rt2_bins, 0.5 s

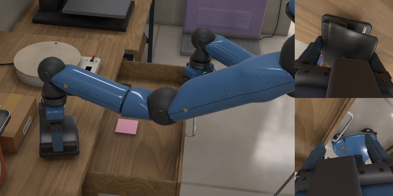R 519 62 169, 0 0 -100, 0 -100 0, 94. L 586 556 191, -4 4 -100, 87 -48 -6, 93. Camera -299 952 1072, 61 -50 -61, -61 -79 4

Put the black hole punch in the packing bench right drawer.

0 149 90 128 128 128 128 0 114 43 129 139 120 104 109
